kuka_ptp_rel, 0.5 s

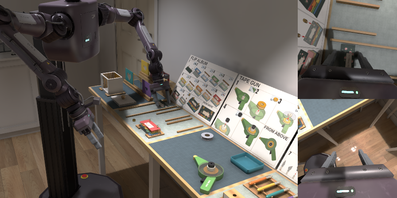R joints 24 110 -69 119 -14 1 -98, 372 -432 145, 47 17 -87, 35 -94 0, 71. L joints 70 71 -117 104 -22 -9 -109, 428 285 22, 31 -27 -91, -67 -75 -1, 68. Torso joints 819. Camera 899 -1435 771, -29 88 -38, 95 31 0

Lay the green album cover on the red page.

L: PTP_REL {A1 -0.47, A2 -0.21, A3 -0.08, A4 -0.13, A5 0.80, A6 -0.47, A7 -0.30}
L: GRIP(47.4)
